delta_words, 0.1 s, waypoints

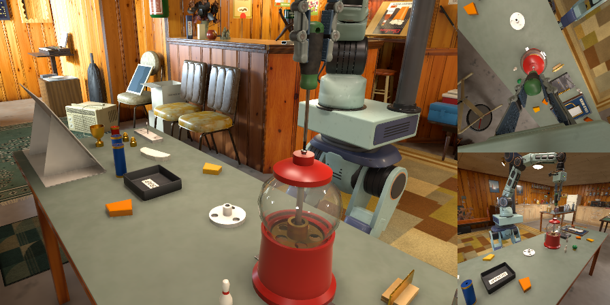R 130 37 546, 0 100 0, 93 0 36, 30. Base. Camera 486, 0 36 93, 100 0 0

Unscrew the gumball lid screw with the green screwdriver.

R down 6 ccw 19 close 30 B500500500
